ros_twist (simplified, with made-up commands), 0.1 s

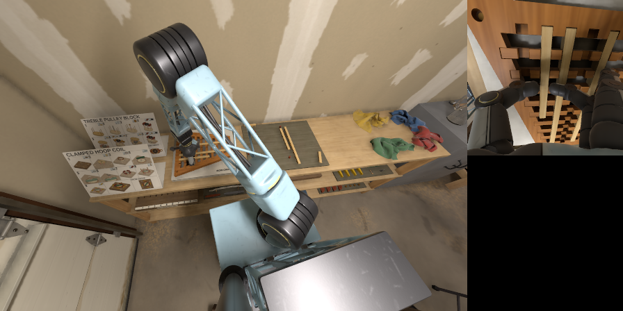R 601 288 62, 10 -1 -100, 99 -14 10, 16, tips 0 -22 158, 30 108 170, 0 17 160, -30 106 170. Base. Head -16 57. Camera 8 185 930, 52 -15 -84, -27 -96 0

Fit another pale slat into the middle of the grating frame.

twist: {linear: {x: -0.011, y: -0.113, z: 0.118}, angular: {x: 0.00, y: 0.00, z: 0.26}}
gripper: {position: 0.015}
thumb: {thumb_x: 0.000, thumb_y: 0.000, thumb_z: 0.000}
index: {index_x: 0.000, index_y: 0.060, index_z: -0.050}
middle: {middle_x: 0.000, middle_y: 0.000, middle_z: 0.000}
ring: {ring_x: 0.000, ring_y: 0.070, ring_z: -0.050}
cmd_vel: {linear: {x: 0.000, y: 0.000}, angular: {z: 0.00}}
head: {pan: 0.00, tilt: 0.00}
